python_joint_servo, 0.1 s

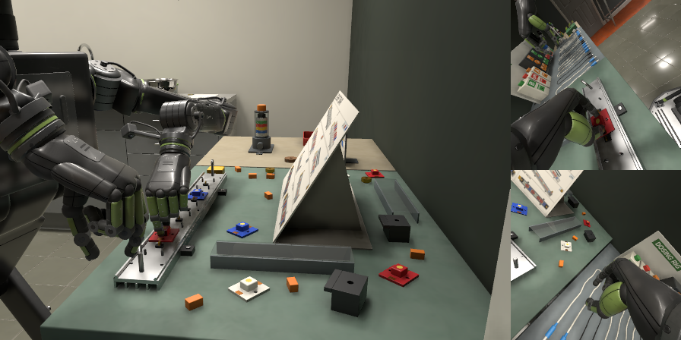R joints 78 70 -65 128 77 -71 30, 420 -223 151, 0 -1 -100, 88 47 0, 15, tips 15 26 124, 15 68 125, 6 44 75, -10 40 66, -21 39 60. L joints 63 48 -73 136 68 -63 11, 308 51 47, 0 -1 -100, -27 96 -1, 7, tips 15 -32 124, 16 -62 125, 7 -45 63, -10 -43 56, -22 -41 51. Torso joints 376. Base. Camera 729 -573 368, -33 90 -28, 94 35 0
right.servo_j([1.364, 1.228, -1.132, 2.232, 1.345, -1.243, 0.526])
right.gripper.move(0.015)
right.move_thumb(0.015, 0.026, 0.124)
right.move_index(0.015, 0.068, 0.125)
right.move_middle(0.006, 0.044, 0.075)
right.move_ring(-0.010, 0.040, 0.066)
right.move_little(-0.021, 0.039, 0.060)
left.servo_j([1.098, 0.842, -1.278, 2.380, 1.183, -1.102, 0.192])
left.gripper.move(0.007)
left.move_thumb(0.015, -0.032, 0.124)
left.move_index(0.016, -0.062, 0.125)
left.move_middle(0.007, -0.045, 0.063)
left.move_ring(-0.010, -0.043, 0.056)
left.move_little(-0.022, -0.041, 0.051)
torso.move(0.376)
base.move(0.000, 0.000, 0.000)

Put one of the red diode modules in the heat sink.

right.move_thumb(0.015, 0.025, 0.125)
right.move_index(0.015, 0.068, 0.126)
right.move_middle(0.006, 0.044, 0.074)
right.move_little(-0.021, 0.039, 0.059)
left.servo_j([1.083, 0.843, -1.286, 2.375, 1.166, -1.092, 0.185])
left.gripper.move(0.000)
left.move_thumb(0.019, -0.062, 0.110)
left.move_index(0.021, -0.032, 0.110)
left.move_ring(-0.010, -0.044, 0.056)
left.move_little(-0.021, -0.041, 0.051)
